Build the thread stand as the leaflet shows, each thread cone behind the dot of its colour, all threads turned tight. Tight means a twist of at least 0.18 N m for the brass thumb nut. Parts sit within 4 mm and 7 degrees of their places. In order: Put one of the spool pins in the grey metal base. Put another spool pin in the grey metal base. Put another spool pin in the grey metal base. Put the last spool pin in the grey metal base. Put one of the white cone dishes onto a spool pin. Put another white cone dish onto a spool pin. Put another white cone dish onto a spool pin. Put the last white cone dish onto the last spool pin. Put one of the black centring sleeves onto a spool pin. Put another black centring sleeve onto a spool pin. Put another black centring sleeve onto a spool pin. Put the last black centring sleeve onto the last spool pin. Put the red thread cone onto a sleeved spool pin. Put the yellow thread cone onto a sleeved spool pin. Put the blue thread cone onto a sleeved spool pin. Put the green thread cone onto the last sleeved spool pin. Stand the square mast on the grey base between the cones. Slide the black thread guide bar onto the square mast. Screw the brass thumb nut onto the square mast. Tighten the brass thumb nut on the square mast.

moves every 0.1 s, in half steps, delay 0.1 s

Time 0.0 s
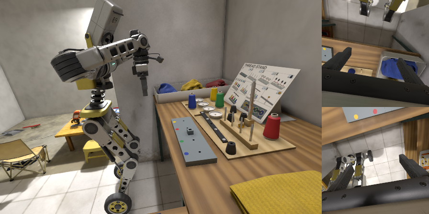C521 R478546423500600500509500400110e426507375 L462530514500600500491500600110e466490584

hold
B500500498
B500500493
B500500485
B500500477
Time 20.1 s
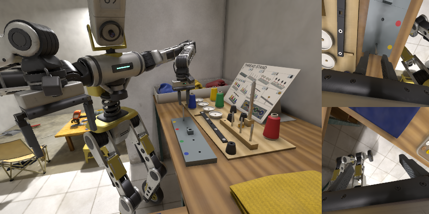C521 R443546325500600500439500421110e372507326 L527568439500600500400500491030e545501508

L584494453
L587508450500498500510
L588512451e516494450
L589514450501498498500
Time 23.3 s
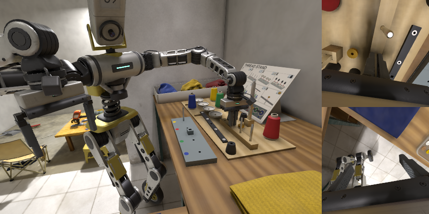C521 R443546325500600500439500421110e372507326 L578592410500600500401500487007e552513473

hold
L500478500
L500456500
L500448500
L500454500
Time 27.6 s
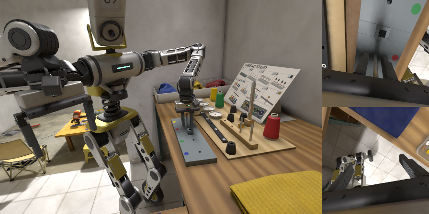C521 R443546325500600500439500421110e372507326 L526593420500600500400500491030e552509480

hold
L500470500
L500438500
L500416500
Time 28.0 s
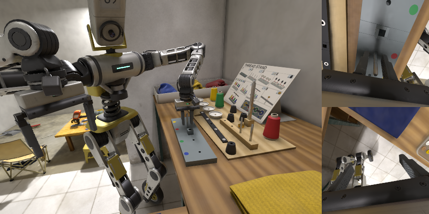C521 R443546325500600500439500421110e372507326 L526587420500600500400500491030e552506482

L503408500e490452518
L516410493500500500500e490452518
L534420484
L564452470500498500500
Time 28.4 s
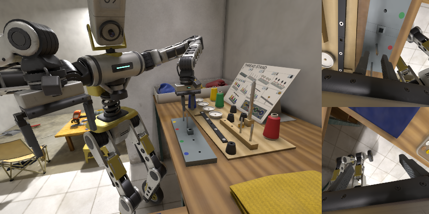C521 R443546325500600500439500421110e372507326 L529568418500600500400500491030e550497485

L589484460500496500510
L601506454
L602514453500498500500
L602516453
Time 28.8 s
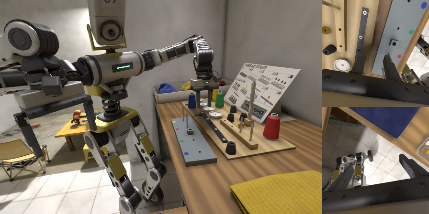C521 R443546325500600500439500421110e372507326 L549567409499600500401499489040e551499480

L602516453500498497500e501512446
L602516453500496497500
L600514453
L585514461500498500500
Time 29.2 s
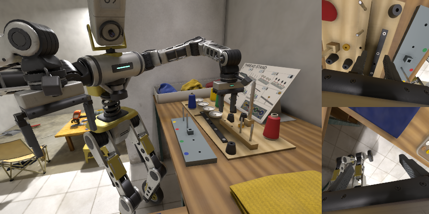C521 R443546325500600500439500421110e372507326 L571570399499600500401499487040e551503467

L567512470
L538508483
hold
hold
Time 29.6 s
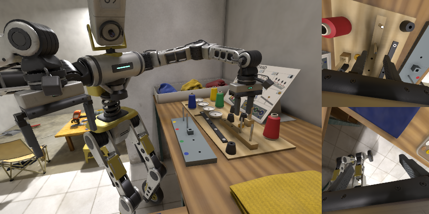C521 R443546325500600500439500421110e372507326 L580571395499600500401499487040e549506459

hold
L501520498500498497500
L501540498
L498556499
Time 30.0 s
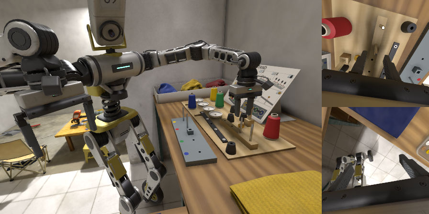C521 R443546325500600500439500421110e372507326 L580575395500600500401500486040e550508459

L500562500
L500562500
L500556500
L498542499
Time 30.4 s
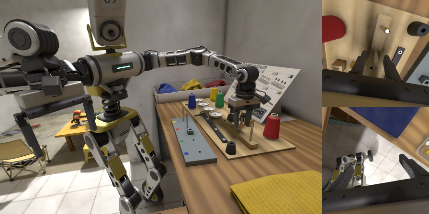C521 R443546325500600500439500421110e372507326 L580588395500600500401500486040e550514457

L498528499
L500514500
hold
hold
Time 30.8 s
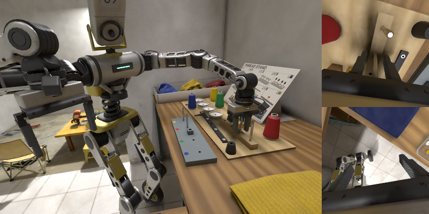C521 R443546325500600500439500421110e372507326 L580592394500600500401500486040e549517457

L500498500500500500460
hold
hold
hold
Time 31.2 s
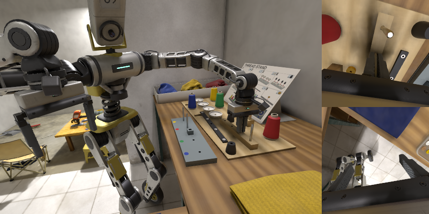C521 R443546325500600500439500421110e372507326 L580592394500600500401500486007e549516457

hold
hold
L500478500
L500458500
L500448500
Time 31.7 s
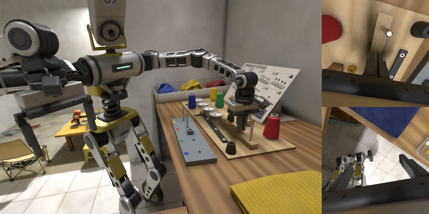C521 R443546325500600500439500421110e372507326 L580586395500600500401500486007e550514458

L500454500
L500470500
hold
hold
